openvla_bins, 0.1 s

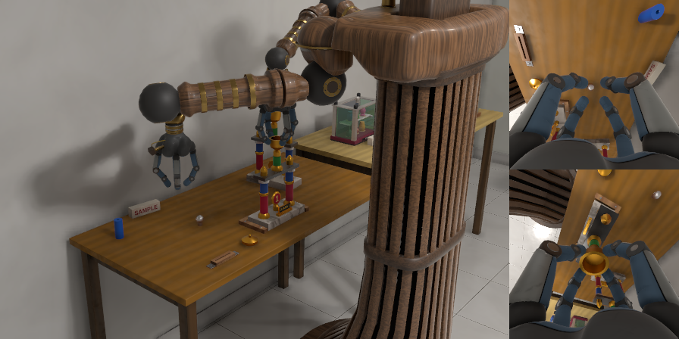R 80 -111 2194, 1 93 36, -49 -31 82, 51, tips 0 -35 180, 35 0 179, -1 36 180, -36 0 179. L -266 42 2118, 0 93 36, -99 6 -14, 40, tips 0 30 179, 29 0 178, 0 -30 178, -30 0 179. Base. Camera 1713, -1 -93 -36

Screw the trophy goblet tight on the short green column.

128 128 128 128 157 139 48 128 126 129 131 127 129 128 131 128 126 128 130 128 128 128 128 128 128 53 128 128 128 128 128 128 128 128 128 128 128 128 128 128 128
